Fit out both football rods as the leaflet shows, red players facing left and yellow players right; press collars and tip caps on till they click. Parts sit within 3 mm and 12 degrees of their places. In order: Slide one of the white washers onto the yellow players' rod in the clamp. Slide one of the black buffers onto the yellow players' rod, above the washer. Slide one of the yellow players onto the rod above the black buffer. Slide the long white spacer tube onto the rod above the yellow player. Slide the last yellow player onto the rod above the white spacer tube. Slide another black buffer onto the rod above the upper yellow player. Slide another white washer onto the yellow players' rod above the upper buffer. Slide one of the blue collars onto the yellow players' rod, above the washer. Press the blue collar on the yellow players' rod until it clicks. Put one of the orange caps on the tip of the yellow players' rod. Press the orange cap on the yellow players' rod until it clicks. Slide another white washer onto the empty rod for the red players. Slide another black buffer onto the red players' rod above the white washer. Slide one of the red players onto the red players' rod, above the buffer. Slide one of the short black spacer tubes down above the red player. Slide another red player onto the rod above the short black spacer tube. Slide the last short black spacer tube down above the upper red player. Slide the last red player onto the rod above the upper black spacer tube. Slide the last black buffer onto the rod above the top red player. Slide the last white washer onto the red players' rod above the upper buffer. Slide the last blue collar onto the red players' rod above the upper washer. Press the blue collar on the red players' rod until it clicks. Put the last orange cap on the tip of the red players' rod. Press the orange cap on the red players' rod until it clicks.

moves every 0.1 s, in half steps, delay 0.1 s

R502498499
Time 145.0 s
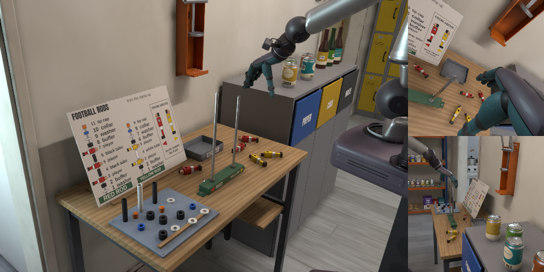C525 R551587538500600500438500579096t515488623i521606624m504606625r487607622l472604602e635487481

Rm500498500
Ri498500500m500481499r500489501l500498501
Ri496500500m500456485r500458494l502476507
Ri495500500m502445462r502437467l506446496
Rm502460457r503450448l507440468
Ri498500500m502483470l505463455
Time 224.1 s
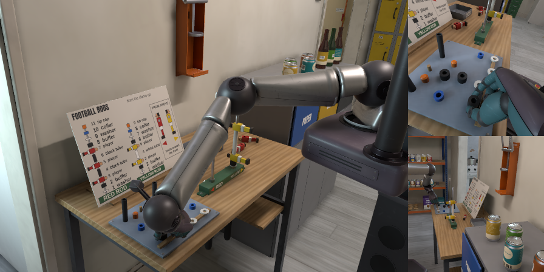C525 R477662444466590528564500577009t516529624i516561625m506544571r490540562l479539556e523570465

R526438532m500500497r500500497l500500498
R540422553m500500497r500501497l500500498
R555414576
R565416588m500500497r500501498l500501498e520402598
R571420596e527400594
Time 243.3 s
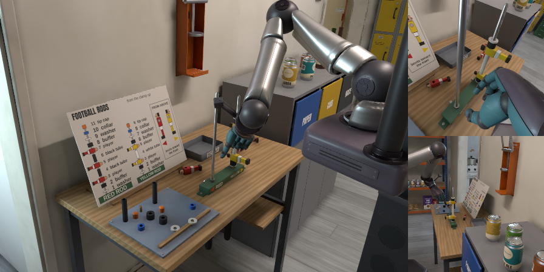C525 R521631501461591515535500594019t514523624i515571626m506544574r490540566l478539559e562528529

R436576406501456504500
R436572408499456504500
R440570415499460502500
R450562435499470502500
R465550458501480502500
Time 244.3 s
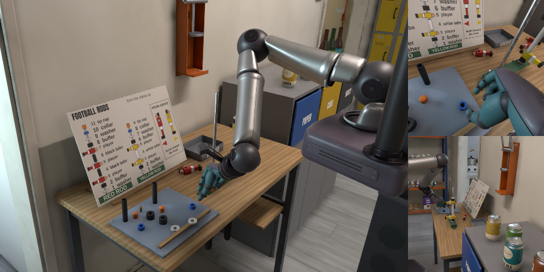C525 R503652479456590500500500600019t514523624i515571626m506544574r490540566l478539559e539547513

hold
R498508499e498512501
R492522500e495526497
R483540499
R477552500
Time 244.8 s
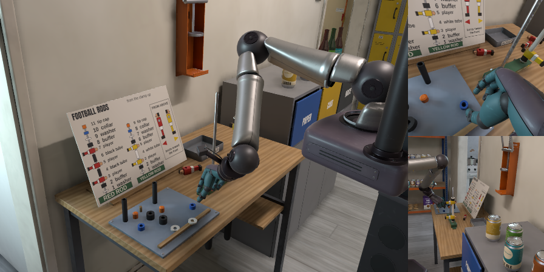C525 R502654479456590500500500600019t514523624i515571626m506544574r490540566l478539559e539549514

R477550498
R482540501
R490524501
hold
hold
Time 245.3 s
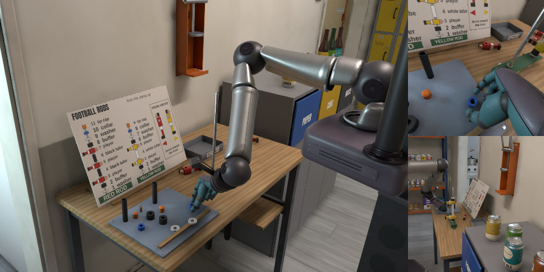C525 R498663479456590500500500600019t514523624i515571626m506544574r490540566l478539559e537556511

R502500499
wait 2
Rt501504501i500493500
hold
Rt500504500i500493499
Rt500506500i501493500
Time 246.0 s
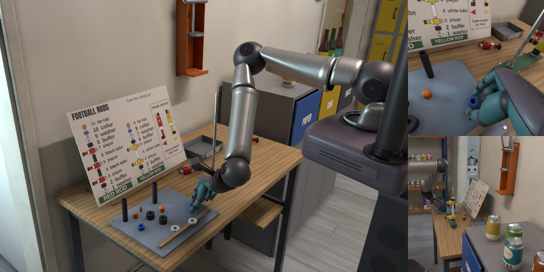C525 R498663479456590499500500600014t515526625i515565626m506544574r490540566l478539559e537556511

Rt500506500
Ri500495500
Rt500502499i500497499
Rt500507498i501493498m500500499r500500499l501500499
Rt500511496i501489496m500500497r500500497l501500497
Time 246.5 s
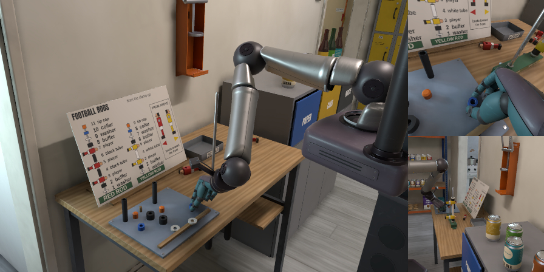C525 R497663479456590499500500600008t516529625i516560626m506544574r490540566l478539559e537556511

Rt500510497i501491497
R502490501t500506498i501495498m500500497r500500497l500500497
R505474503500502500500t500506499m500500497r500500497l500500498
R514450513501508502500m500500497l500501498
R526426526501516502500m500500497r500501498
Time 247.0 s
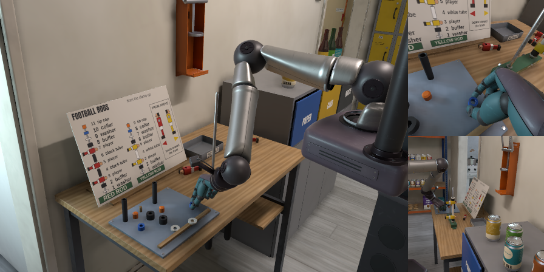C525 R498661479456590500500500600007t515530624i516560625m507544570r490540561l479539555e537555512

R541408542501524502500e539436541
R555400555501530502500i501494498r500501499e549430548
R564400563501534502500t501508498i501493498m500500499r500501498l500500499e558430550
R567402568501538502500t501509498i501492498m500500498l500501498e564426548
R567402568501538502500t501510497i501491497m500500497r500501498e572426548
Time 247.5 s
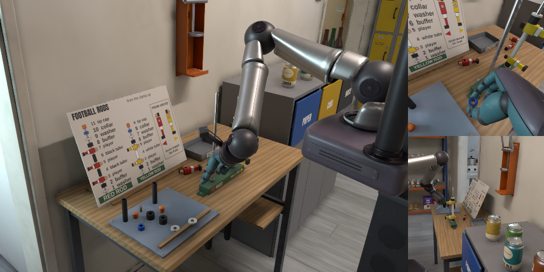C525 R507642489456589508519500598007t515530624i516560625m507544567r490541559l478540554e545542519

R565402569500538500500t501511497i501489497r500501498l500501498
R565398567502536499500t501512496i502488496m500501498
R562396565502532499500t501512497m500501498r500501498
R560394564502528499500t501511497
R556394565500526500500l500500499e612414520
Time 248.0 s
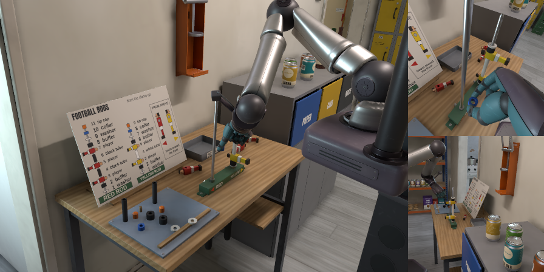C525 R520621503459589520543500590007t515531624i516560625m507545563r490543556l478542551e562526528

R555394568500522500500e625414514
R553394570499520498500e633416506
R552394572499518498500e638418494
R550394573499516498500e639426483
R546398574499516498500e633436477
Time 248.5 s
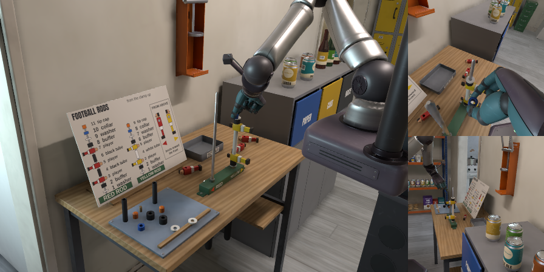C525 R531600518463589525556500583007t515530624i516559625m507545563r490543556l478542551e587507530

R540406574499514498500t501508498i501492498e621450472
R529424566500512500500t501509497i501491497e593466475
R515450554500508500500t501508498i501492498
R507472538500506500500t501505499i501494498m500500501r500500501l501500501
Rm500499502r500499502l501499502
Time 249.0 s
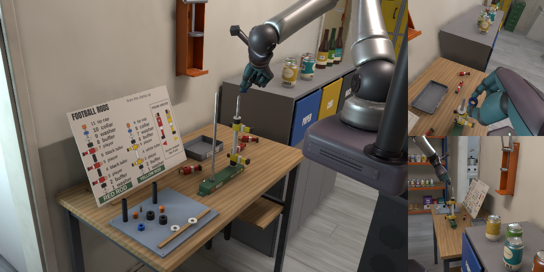C525 R538584531466590527563500578007t515530624i516560626m507545563r490543556l478542551e610498525

Rm500499503
Ri500495499r500499502l500499502
hold
hold
R497502503
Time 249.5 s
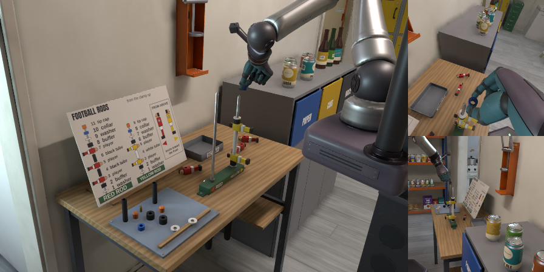C525 R538583533466590528564500577007t516530624i515560626m507544566r490541559l478540553e612497525

R490506509
R485510513
R484514515
R489518512
R493522506
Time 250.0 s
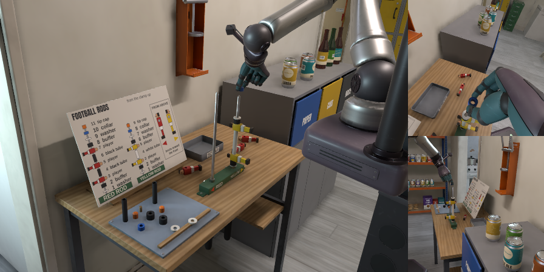C525 R535585536466590528564500577007t516530624i515560626m507544566r490541559l478540554e610499526

R499524502
R500526500
R502530499
R501534498
R502544499
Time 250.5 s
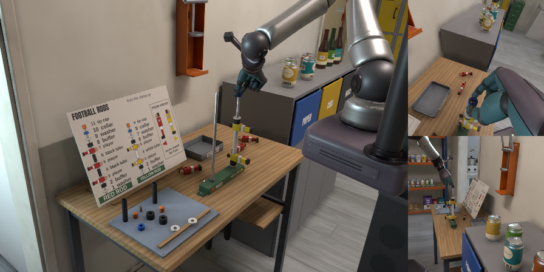C525 R535590536466590528564500577007t516530624i515560626m507544566r490541559l478540554e606501528

R501556498e470534525
R501570498e463544531
R501576498e461550532
R501566498
R501548498t500505499i501493498m500500501
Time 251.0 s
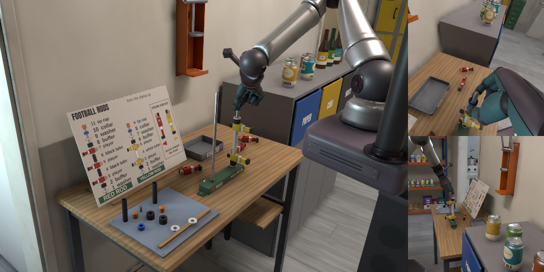C525 R535603536466590528564500577007t516530624i515561626m507544566r490541559l478540554e600508533

R503526497t500506498i501492497
Rt500505499
Rt500506498i501491497
Rt500505499i501493498
Rt500506499i501492498m500500499
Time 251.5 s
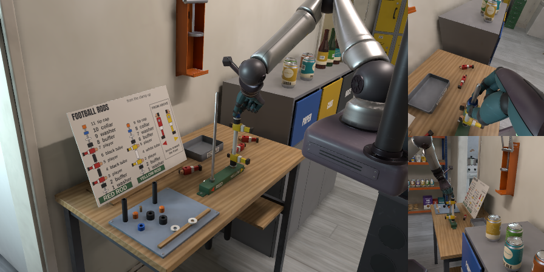C525 R535608536466590528564500577007t515531624i515560625m507544567r490541559l478540554e597512535

Rt501507498i502490497m500500498r499501499l501501499
Rt500504499i501495499m500500499r500500499l500500499
Rt500499500i500500499m500500501r500499500l500499500
Rt500497500i499502500r500499501l500499501
Rt500496500i499503500l500500501
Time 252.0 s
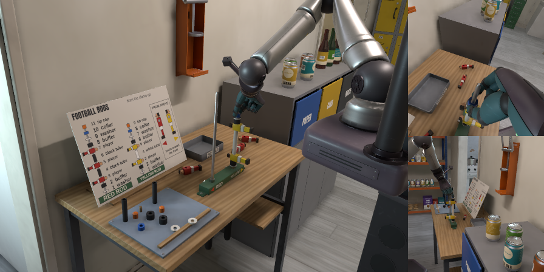C525 R535608536466590528564500577008t515530624i516562625m507544566r490541558l478540553e597512535

hold
Rt500500499
Rt500501500i500502500m500500502r500500502l500500502
Rm500499504r500499504l501499503
R502494499r500499504l501499504
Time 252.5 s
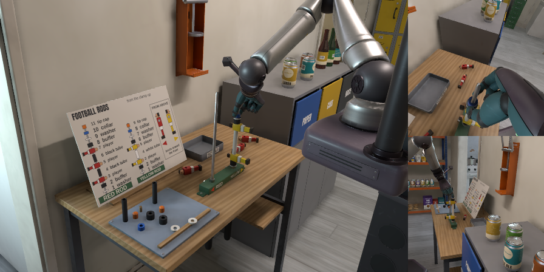C525 R535608536466590528564500577012t515528624i515565626m507544568r490541560l478540555e597512535

R501484498m499499504r500500504
R503482497m499500502r500500502
R503486497m500500502r500500502l500500502
Rm500501502
hold
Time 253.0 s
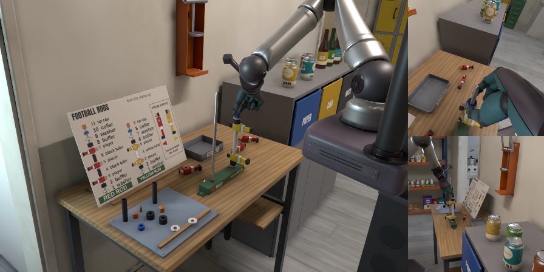C525 R535606536466590528564500577012t515528624i515566626m506543572r490540565l478539559e598510535

hold
Rt500505500i501494500m500500501
hold
Ri501493500
Rt499504500i500493500
Ri500494500
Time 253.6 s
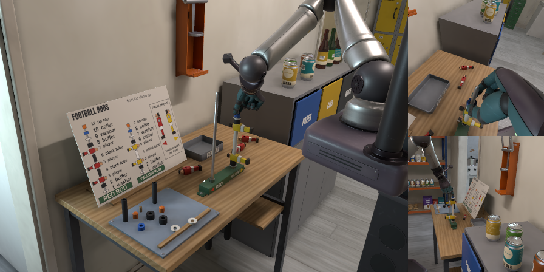C525 R535606536466590528564500577004t515532624i516560626m506544574r490540566l478539560e598510534

Rt500504500i500498499
Rt500504500
Rt501501500i501495499
Rt501504499i502490498m500500499r500500499l501500499
Rt501508497i502485496m500500497r500500497l501500497
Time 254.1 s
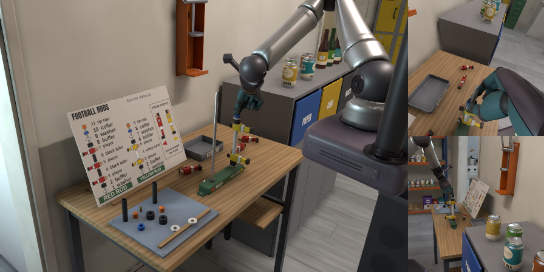C525 R535606536466590528564500577000t515536625i516558626m506544574r490540566l478539560e598510534

Rt501511496i502484494
R499504498m500500497r500500497l501500497
R499510498m500500497r500500497l501501497
R498516499i502486495m500500497
R498524499m500500497r500500497l500500498
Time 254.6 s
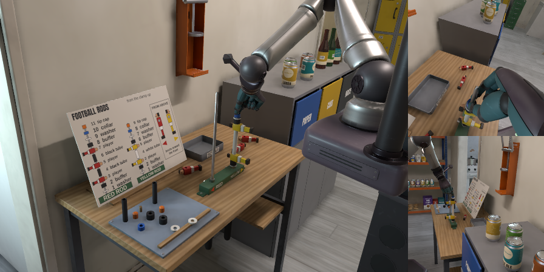C525 R535606536466590528564500577000t515536624i516556626m506544570r490540562l479539556e598510535

R498530501m500500497l500500498
R496536501m500500497r500501497l500500498
hold
R496532499m500500497l500501499
R496522499
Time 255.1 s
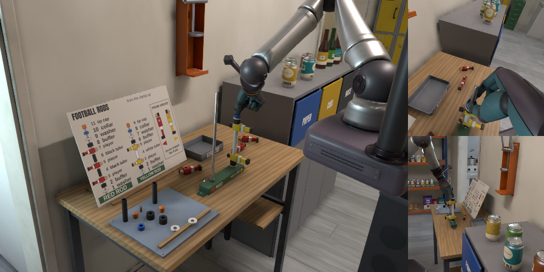C525 R535606536466589530564499577000t516536624i516555626m507544566r490541558l479540552e597511535

R498512499m500501498r499501499l500501499
R498502499
R499494496
R499492496r500502499l500501499
hold
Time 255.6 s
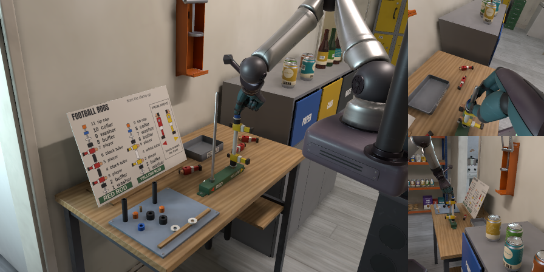C525 R535606536466590528564500577000t515536624i516555626m507545563r490542557l478541551e598510534

hold
hold
Rt501505499i501493498
Rt500499500i500499500
Rt500498500i500502500
Rt500495500i500503499
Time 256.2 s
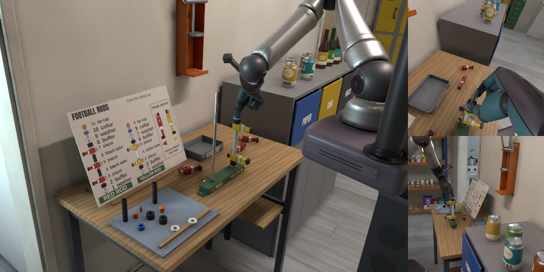C525 R535605536466590528564500577001t514536624i516558627m507545563r490543556l478542551e598510534

Rt500490500i499511498m500500502r500499502l500499501
R502500499t501492500i499512498m500500504r500498506l501498505
Ri499508499m500499504r500499504l500499504
Ri500501500m500497505r500497504l501498504
R505492496m500498505r500498504l501499504e507500502
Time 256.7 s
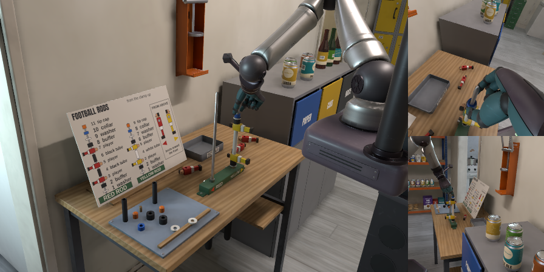C525 R535605536466590528564500577016t515526624i515570625m507544567r490542561l478540555e598509534

R512478492l501499504e515490496
R518466484m500500502e524478489
R523460479502498499500m500500502r500500502e526472482
R519470465502494499500l500500501
R510490447501488502500m500501502r500501501
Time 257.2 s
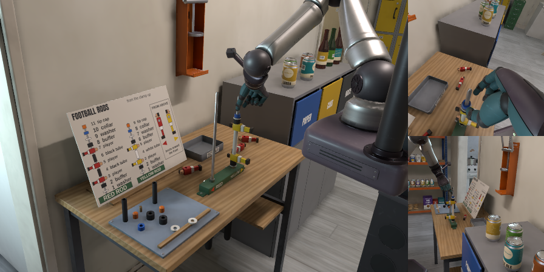C525 R537600533466590528564500577014t515526624i515568625m507542572r490539565l479539559e601507532

R494512427501478502500
R478534409501470502500
R462552396501464502500e395540505
R453562395501462504500e378554502
R444568398501462504500e370564496
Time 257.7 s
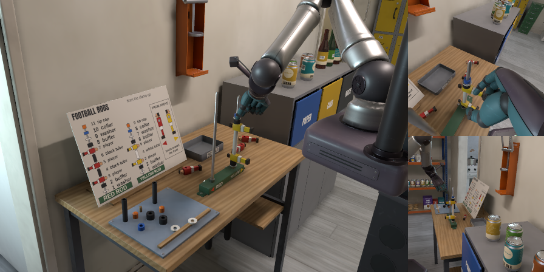C525 R533605517461589522549500587015t515526624i515568625m507543574r490540566l479539560e593508531

R437572404501462502500e371570487
R429576412501462502500e377574477
R425578420500462500500e388574474
R418578426500462500500e399572469
R414576431500460500500e414568468
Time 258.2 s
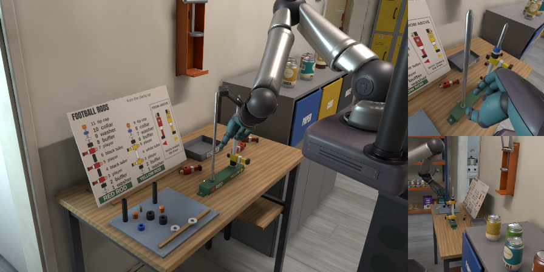C525 R518621498455589511524500597015t515526624i515568625m507543574r490540566l479539560e566522529

R408574435500458500500
R406572440500456500500
R402570443499454498500
R402568447499452498500
R401566451499454498500e459548472
